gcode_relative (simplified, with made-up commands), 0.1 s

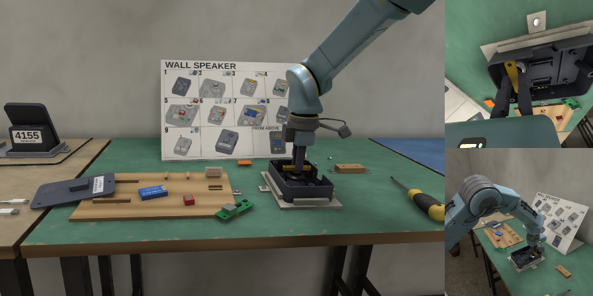R 607 -132 847, 0 0 -100, -97 25 0, 13. Base. Camera 79 264 1091, 89 -34 -31, -35 -94 3

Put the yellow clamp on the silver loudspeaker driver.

G91 G1 X0.0 Y0.0 Z0.0 A0.0 B0.0 C0.0 S0.1
